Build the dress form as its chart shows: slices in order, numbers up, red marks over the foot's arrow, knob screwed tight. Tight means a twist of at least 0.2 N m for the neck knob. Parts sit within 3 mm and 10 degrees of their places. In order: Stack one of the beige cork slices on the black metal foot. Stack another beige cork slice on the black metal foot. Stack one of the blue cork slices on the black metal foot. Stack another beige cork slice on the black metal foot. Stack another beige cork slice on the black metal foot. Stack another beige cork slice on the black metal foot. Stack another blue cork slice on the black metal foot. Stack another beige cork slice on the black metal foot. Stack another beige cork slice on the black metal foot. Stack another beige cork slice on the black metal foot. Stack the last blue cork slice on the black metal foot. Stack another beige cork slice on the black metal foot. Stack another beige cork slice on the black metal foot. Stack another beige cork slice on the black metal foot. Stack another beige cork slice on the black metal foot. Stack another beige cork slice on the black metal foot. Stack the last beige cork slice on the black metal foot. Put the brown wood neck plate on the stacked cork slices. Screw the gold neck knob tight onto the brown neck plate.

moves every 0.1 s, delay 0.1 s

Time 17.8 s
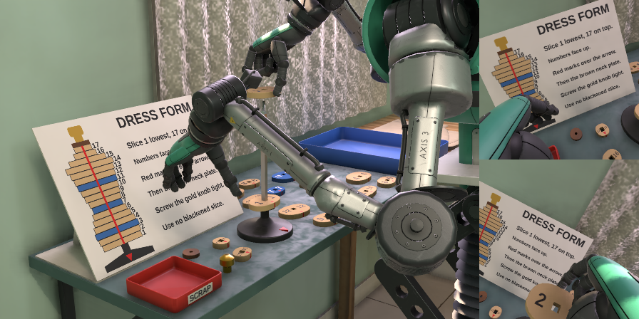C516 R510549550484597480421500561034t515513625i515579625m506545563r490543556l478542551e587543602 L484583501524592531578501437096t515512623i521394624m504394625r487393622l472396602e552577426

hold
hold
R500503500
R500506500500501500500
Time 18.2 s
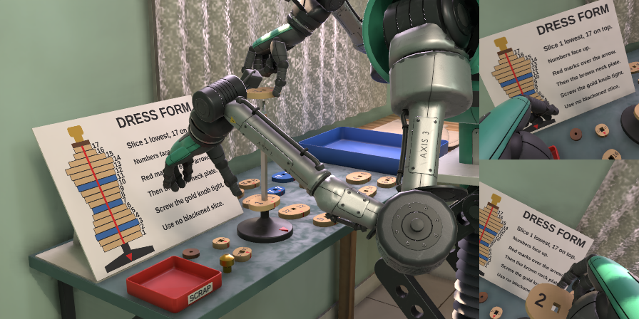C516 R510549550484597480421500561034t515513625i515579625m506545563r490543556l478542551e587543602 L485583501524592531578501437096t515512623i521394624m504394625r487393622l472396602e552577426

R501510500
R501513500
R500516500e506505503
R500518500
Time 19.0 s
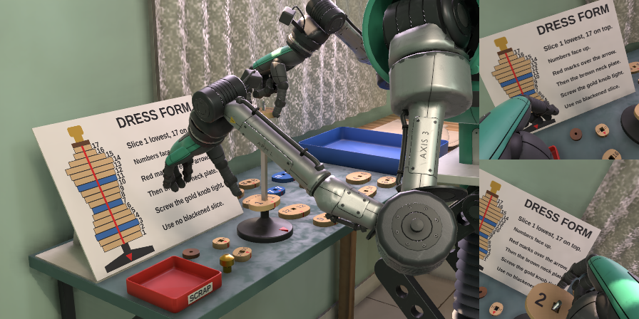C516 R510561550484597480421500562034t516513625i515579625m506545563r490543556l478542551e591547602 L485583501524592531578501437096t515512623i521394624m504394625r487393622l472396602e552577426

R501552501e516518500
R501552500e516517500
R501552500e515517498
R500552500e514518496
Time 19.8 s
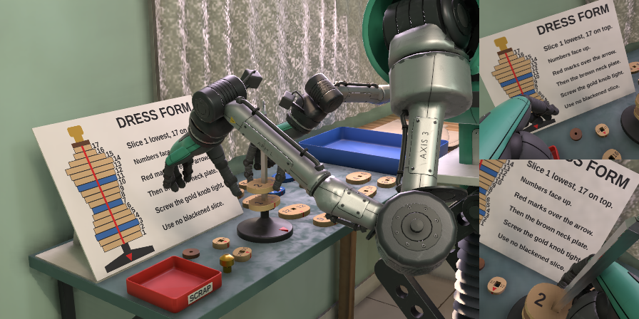C516 R510601550484597480421500562034t516513625i515579625m506545563r490543556l478542551e602561600 L485583501524592531578501437096t515512623i521394624m504394625r487393622l472396602e552578426

hold
hold
hold
R500501500t500506500i500494500
Rt500499500i500499500
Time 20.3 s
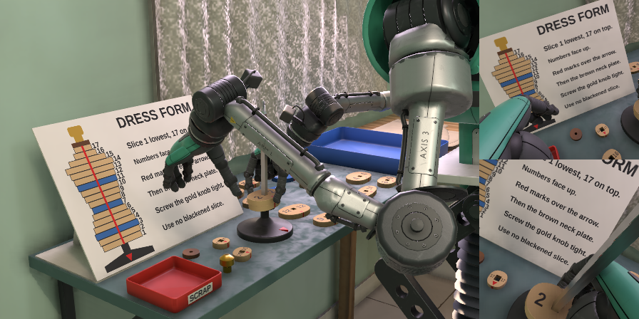C516 R510605550484597480422500562034t516513625i515579625m506545563r490543556l478542551e603562600 L485583501524592531578501437096t515512623i521394624m504394625r487393622l472396602e552577426

Ri500501500
R500499501t500499500i500501500
R502494503t500498500i500502500
R506489507t500497500i500503500
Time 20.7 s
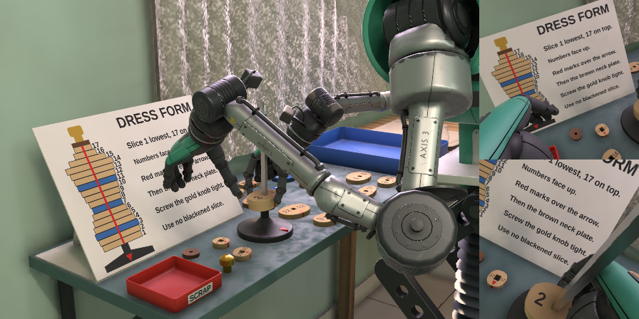C516 R510605550484597480422500562037t516511625i515581625m506545563r490543556l478542551e603562600 L485583501524592531578501437096t515512623i521394624m504394625r487393622l472396602e552577426

R513484515t500492500i500508500m500499504r500500503l500499503
R521483523499500500500t499494500m500499506r500499503
R531488529496499499500m500500507r500498507l501498506e537488526
R539497532492499497500m500500506r500499504l501499503e549486528
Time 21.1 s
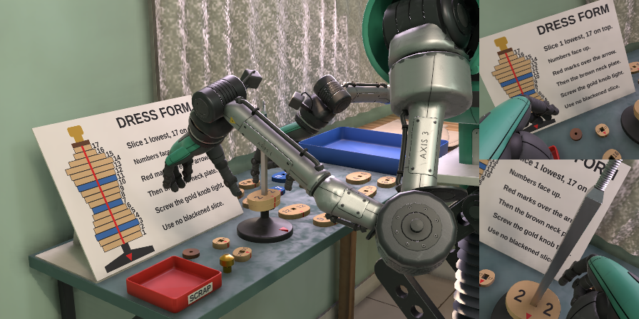C516 R518599558484596478421501562047t515504625i515589625m506544568r490541560l478540554e612559607 L484583501524592531578501437096t515512623i521394624m504394625r487393622l472396602e552577426

R543504533490499497500m500500505e557485525
R545509531490499498500r500500502l500500502e562483520
R546512528492498500500m500500502
R546514527495498502500r500500502
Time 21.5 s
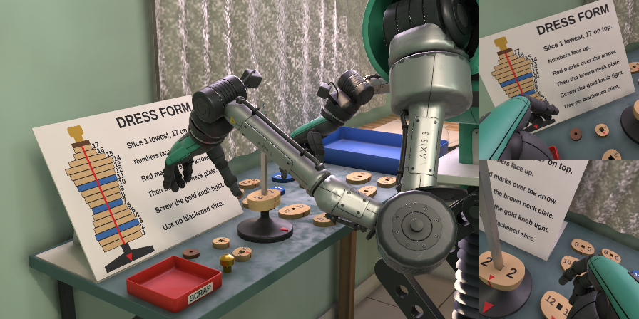C516 R534601569487594467421510560047t515504625i515589625m506544573r490541563l478539557e629555614 L485583501524592531578501437096t515512623i521394624m504394625r487393622l472396602e552578426

R546517526498498504500r500500502l501500502
R545519525501498506500
R541523522502499506500
R536527519503499506500r500499501
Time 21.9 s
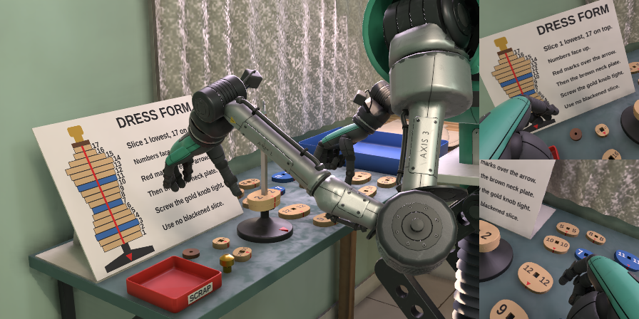C516 R551607579482592466419505558047t515504625i515589625m506544574r490541565l479539559e654545616 L485583501524592531578501437096t515512623i521394624m504394625r487393622l472396602e552577426

R524527512
R513524506
R504514503500500501500
hold
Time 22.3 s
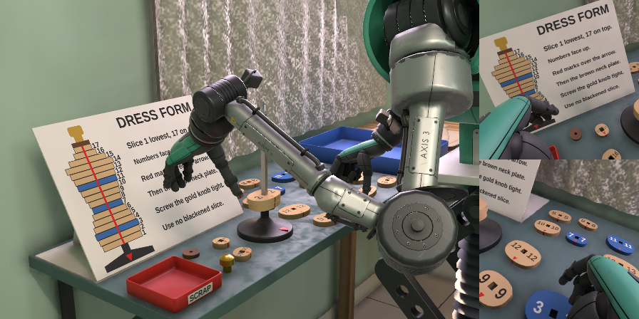C516 R560618583478592467418500557047t515504625i515589625m506544574r490540566l479539559e664541613 L485583501524592531578501437096t515512623i521394624m504394625r487393622l472396602e552577426

R500500501501500500500
hold
hold
hold
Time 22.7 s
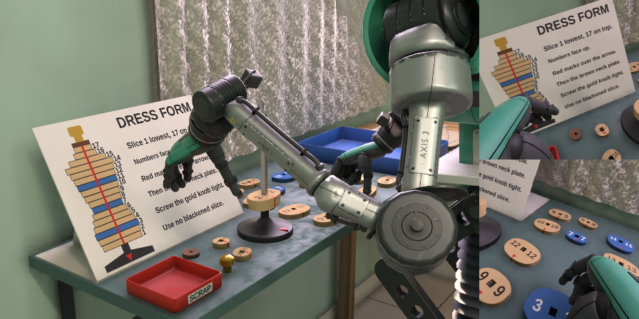C516 R560618584478592468418500557047t515504625i515589625m506544574r490540566l479539559e664541613 L485583501524592531578501437096t515512623i521394624m504394625r487393622l472396602e552577426

R499508500t500503500i500495500
R499515501
R500515501i500495500
R500507501t500502500i500495500
R500503500t500502500i500495500
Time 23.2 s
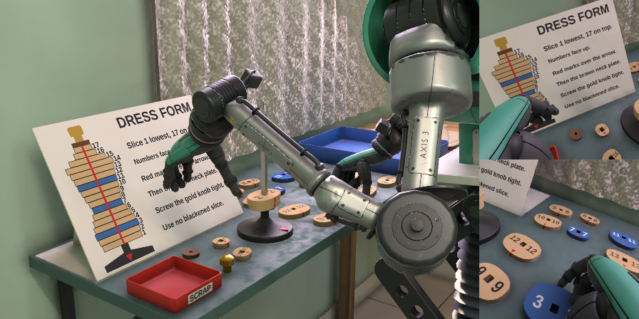C516 R560622584478592468418500557043t515506625i515584625m506544574r490540566l479539559e663544613 L485583501524592531578501437096t515512623i521394624m504394625r487393622l472396602e552577426

Ri500495500
Rt500503500i500495500
R500500500i500495500
R499492499i500495500
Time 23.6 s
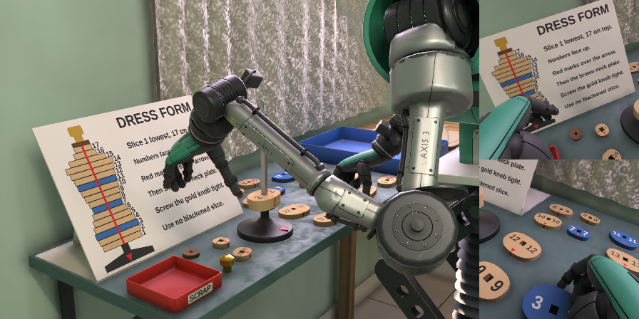C516 R560623584478592468418500557040t515506625i515580625m506544574r490540566l479539559e663544613 L485583501524592531578501437096t515512623i521394624m504394625r487393622l472396602e552577426

R497481498t500499500i500499500
R492466495501500501500t500504500i500496500r500500499e498488506
R487458492502500501500t501510500i501492499m500500497r500500497l500500497
R479453487505501502500t501513499i501489498
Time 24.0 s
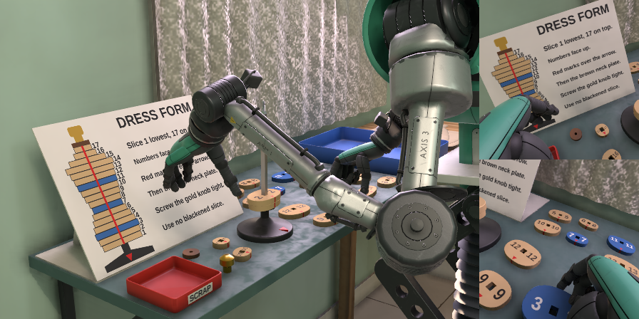C516 R558616583477592468418499557039t515507625i515578626m506544574r490540566l479539559e663541614 L485583501524592531578501437096t515512623i521394624m504394625r487393622l472396602e552577426

R474452483507501503500m500500497r500500497l501500497
R470451481508501504500t501513499i501488498m500500497r500500497l501501498
R470451481508501504500m500500497l501501498
R471451482506501503500m500500497r500500497l500500498e458514505
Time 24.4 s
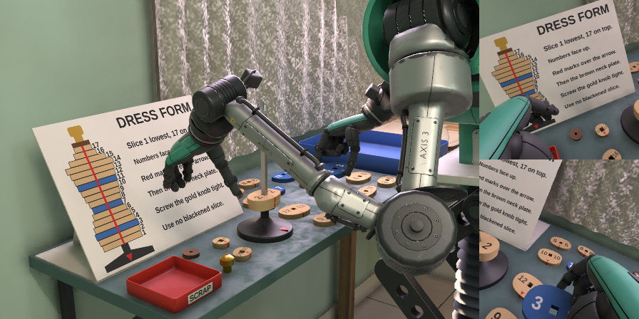C516 R549597577474594477419492558037t515509624i515578625m506544570r490540562l479540556e656544616 L485583501524592531578501437096t515512623i521394624m504394625r487393622l472396602e552578426

R472450483503501502500m500500497l500500498e454509505
R473450484500501500500m500500497r500501497l500500498e452503504
R474449485497501499500e450499502
R474448486494501498500m500500497r500501498l500501498e449494501
